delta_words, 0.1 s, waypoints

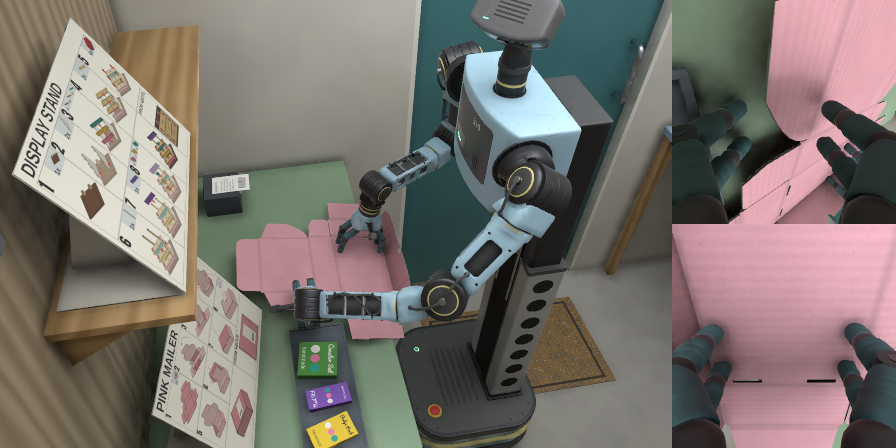R 38 1227 1150, -19 98 -3, -97 -19 -14, 100, tips 19 -58 131, 19 58 131, -19 58 131, -19 -58 131. L -108 1205 925, -10 78 61, -14 -62 77, 61, tips 18 39 131, 19 -39 131, -19 -39 131, -19 39 131. Base. Camera 2068, -2 70 71, 100 2 0

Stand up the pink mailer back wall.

R left 1 down 9 tipaway 0 close 1t500501500i500501500m500500500r500500500 L right 18 up 4 away 43 tipaway 21 cw 2 tipleft 4 open 1t500499500i500499500m500499500r500500500 B500500500
